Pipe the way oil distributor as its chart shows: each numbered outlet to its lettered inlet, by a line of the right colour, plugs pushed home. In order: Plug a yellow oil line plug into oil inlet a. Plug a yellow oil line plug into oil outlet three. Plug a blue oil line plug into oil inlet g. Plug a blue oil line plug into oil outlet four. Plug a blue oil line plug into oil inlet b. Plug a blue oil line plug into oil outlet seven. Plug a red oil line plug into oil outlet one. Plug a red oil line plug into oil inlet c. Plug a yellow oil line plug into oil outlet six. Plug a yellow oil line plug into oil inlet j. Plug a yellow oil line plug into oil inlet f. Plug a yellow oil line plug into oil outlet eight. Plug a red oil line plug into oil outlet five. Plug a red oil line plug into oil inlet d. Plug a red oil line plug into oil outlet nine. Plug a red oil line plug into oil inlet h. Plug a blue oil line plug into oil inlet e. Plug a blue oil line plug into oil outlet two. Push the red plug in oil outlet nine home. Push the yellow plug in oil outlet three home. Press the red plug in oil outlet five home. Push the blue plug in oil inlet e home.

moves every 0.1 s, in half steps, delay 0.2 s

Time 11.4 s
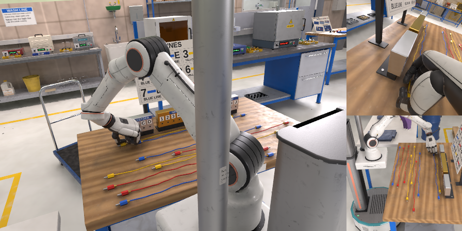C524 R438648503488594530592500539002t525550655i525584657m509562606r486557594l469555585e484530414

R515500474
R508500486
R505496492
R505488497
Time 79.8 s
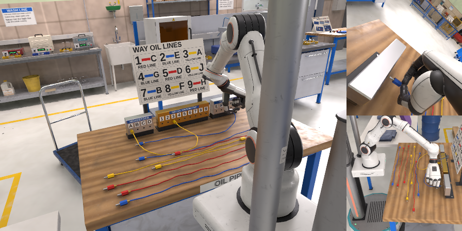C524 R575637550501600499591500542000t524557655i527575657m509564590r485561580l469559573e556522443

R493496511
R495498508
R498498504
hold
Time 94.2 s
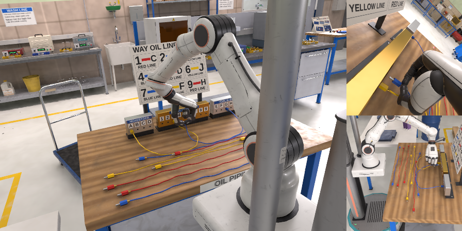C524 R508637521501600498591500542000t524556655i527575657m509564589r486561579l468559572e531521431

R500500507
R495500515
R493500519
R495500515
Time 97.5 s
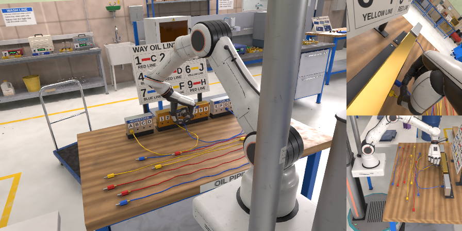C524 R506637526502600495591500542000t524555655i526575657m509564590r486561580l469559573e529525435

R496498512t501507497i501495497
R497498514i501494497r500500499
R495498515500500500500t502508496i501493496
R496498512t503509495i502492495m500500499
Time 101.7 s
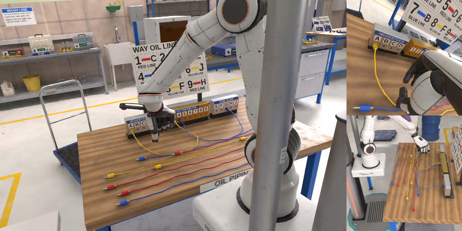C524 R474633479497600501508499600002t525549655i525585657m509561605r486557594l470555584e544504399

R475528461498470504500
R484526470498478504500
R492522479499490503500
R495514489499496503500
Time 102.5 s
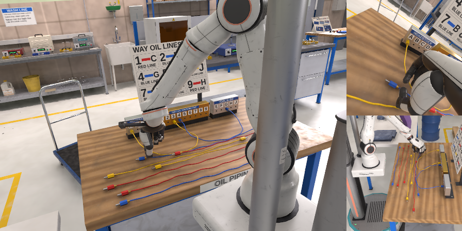C524 R466642467495600500480499598002t525549655i525585657m509561605r486557594l470555584e543504398

hold
R501500502
hold
hold
hold
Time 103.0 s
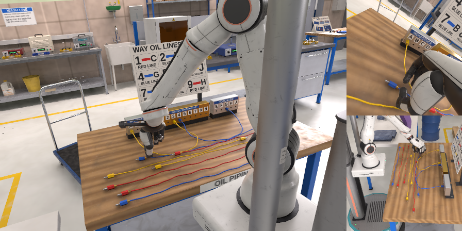C524 R466642468494600499480500598002t525549655i525585657m509561605r486557594l470555584e543505398

R502506499
R499516498
R496526498500498500500
R493528497
R496524498500498500500
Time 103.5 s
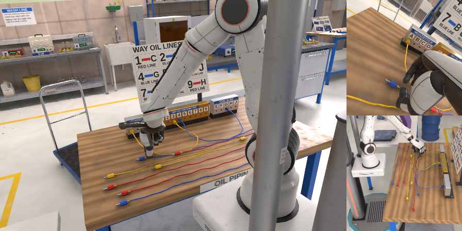C524 R466644468495600499480500598002t525549655i525585657m509561605r486557594l470555584e540505400

R502518499
R503508501
R502502499
R502502499
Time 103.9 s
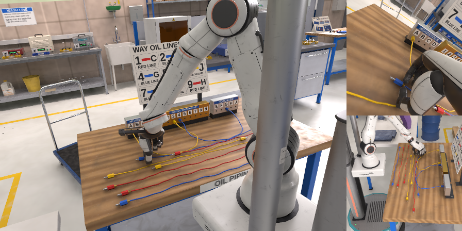C524 R465649467495600499479500598002t525549655i525584656m509561605r486557594l470555584e537507402

hold
hold
R503496498t500502499i500498499m500501499r500500499l500500499
R503492498t501506498i501495498m500500496r500500496l501500496
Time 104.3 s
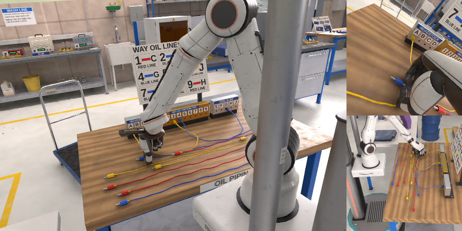C524 R465649467495600499479500598002t525549655i525584656m509561605r486557594l470555584e537507402

Rt501508496i502492496m500500495
Ri501493497m500500495r500500496l501501496
R501498502t499496502i499503502m500500505r500500504l500500503
Rt499498502i499501502m500500505r500500503l500500503
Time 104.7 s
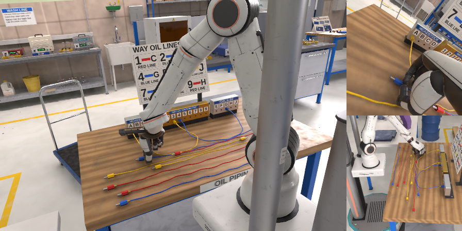C524 R465649467495600499479500598000t525556652i527578653m509561599r486557589l470556580e537506401

Rt500503500i500497500m500501500r500501499l500500499
Rt501508497i501492497m500500495r500500496
R502494499t500501501i500500501m500500503r500500502l500500502
R502488499m500500505
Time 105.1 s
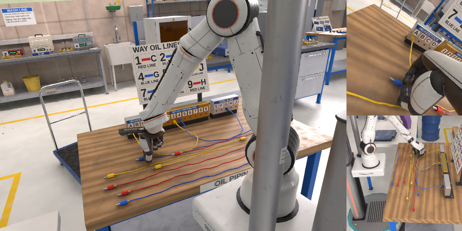C524 R465649467495600499479500598000t525556653i526578655m509562600r486557590l470556581e537506401

R502478499t500502500i500498500m500501502r499500501l500500501
R503468501t500506497i501493497m500500496r500500496l501501496
R503462501t501508496i502492496l501501496
R503464501t500502501i500498501m499500503r500500503l500499503
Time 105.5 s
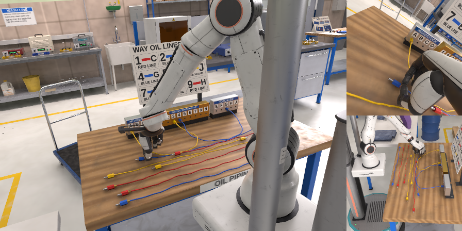C524 R465644467495600499479500598000t525558653i526577655m509562602r486557591l470556582e540505400

R502478499t500499501i500501501r500500504l500499504
R502492499t500503499i500497499m500501500r500501500l500500501
Rt501507496i501492496m500500495r500500496l501501496
Rt501508496r500500496
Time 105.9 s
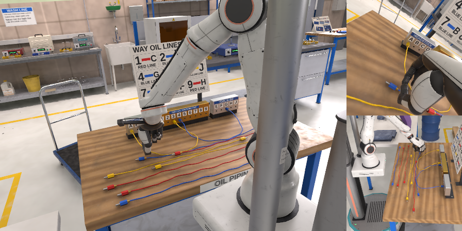C524 R465639467495600499479500598000t525558654i527577656m509561604r486557593l470555584e544504397

R503502501t501507497m500500495r500500496l501501496
R503512501m500500496r500500496l501501497
R502524499m500500496r500501496l501501497
R502534499m500500496r499501496l500501497
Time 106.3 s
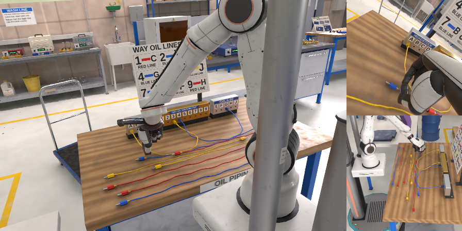C524 R465641467495600499479500598000t525559653i527575656m509562597r486557587l470557578e543504398

R502538499m500500496r499501496l500501497
R503526501m500500496r499501496l500501497
R503512501m500501497l500501497
R503508498m500501497r500502498l500501498
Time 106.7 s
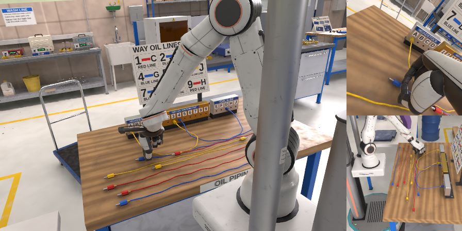C524 R465647468495600499479500598000t525559653i527574655m509562592r486558582l469558574e538506401

Rm500502498
Rr500502499
hold
hold
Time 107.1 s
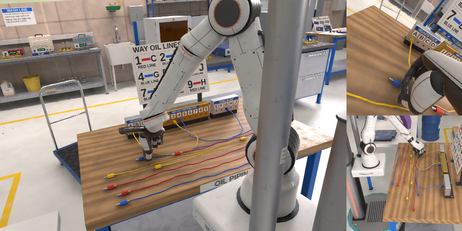C524 R465647468494600499479499598000t525559653i527574654m509564589r486560580l469559572e538506401

Rt500503498i500497499m500500503r500499502l501499502
Rt500496500i499504501m500499506r500499505l502497505
Rt500491501i499509502m500498513r500499509l501497507
Rt500492502i498510503m500499508r500498506
Ri499508503r500499503l500499503
Ri500502501m499500503r500500503l500500502
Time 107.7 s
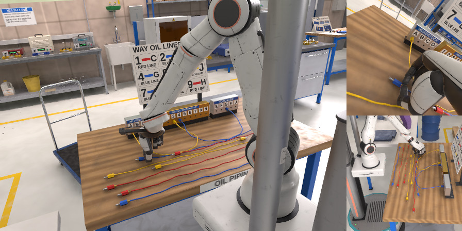C524 R465648467494600499479500598000t525551654i526582656m509562600r486559588l470556579e538506401

Rm499499505r500500503l500500502
Rl500500502
Rm500500503r500500503l500500503
R503494501m500501501r500499502
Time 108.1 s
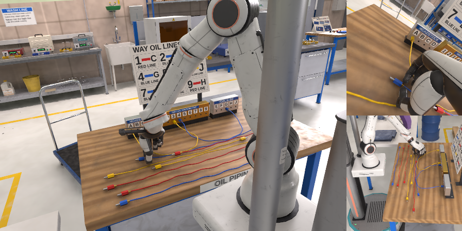C524 R465648467495600499479500598002t524549655i526585657m509561604r486558591l469556582e537506401

R503484501r500499502l501500502
R504474500
R510468501
R515472502
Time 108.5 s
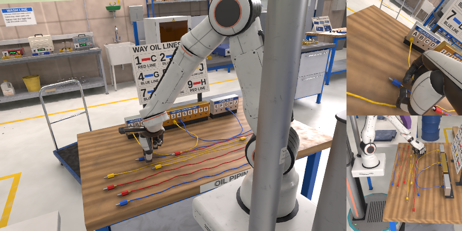C524 R465645467495600499479500598003t524549655i526585657m509562605r486557593l470556584e540506400

R511482503
hold
hold
hold
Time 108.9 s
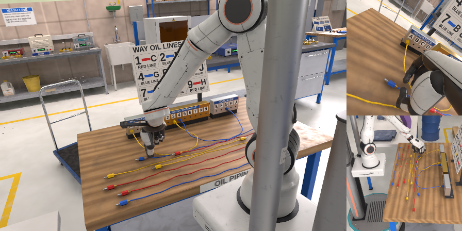C524 R467642468495600499479500598003t524549655i526585657m509562605r486557594l470556584e543504398

R499506498500502500500
R493514497
R492524495500502500500
R492530495500504500500
